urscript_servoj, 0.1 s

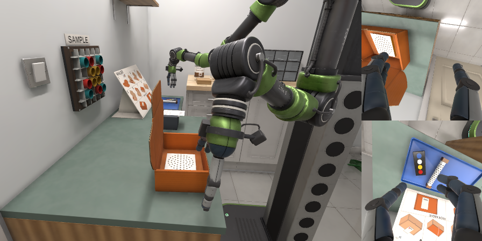R joints 41 34 63 -13 -59 -153, 572 -657 951, 6 4 -100, -46 89 1, 62, tips 0 -40 145, 12 39 146, -12 39 147. L joints 35 -8 126 -16 -96 -124, 374 407 981, 18 -25 -95, -1 97 -25, 126, tips 0 75 145, 12 -74 146, -12 -74 147. Torso joints 720. Base. Camera 415 756 1240, 5 -93 -38, -100 -6 3
servoj([0.7081, 0.5922, 1.0983, -0.2256, -1.0286, -2.6780]) # right
rq_move(130) # right
set_thumb([0.000, -0.040, 0.145]) # right
set_index([0.012, 0.039, 0.146]) # right
set_middle([-0.012, 0.039, 0.147]) # right
servoj([0.6070, -0.1363, 2.1908, -0.2830, -1.6724, -2.1685]) # left
rq_move(0) # left
set_thumb([0.000, 0.075, 0.145]) # left
set_index([0.012, -0.074, 0.146]) # left
set_middle([-0.012, -0.074, 0.147]) # left
set_torso([0.720])
set_base([0.000, 0.000, 0.0000])

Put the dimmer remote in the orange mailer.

servoj([0.7142, 0.6046, 1.0781, -0.2212, -1.0101, -2.6841]) # right
set_thumb([0.000, -0.040, 0.146]) # right
set_middle([-0.012, 0.040, 0.147]) # right
rq_move(1) # left
set_middle([-0.012, -0.074, 0.146]) # left
set_base([0.000, 0.000, -0.0002])
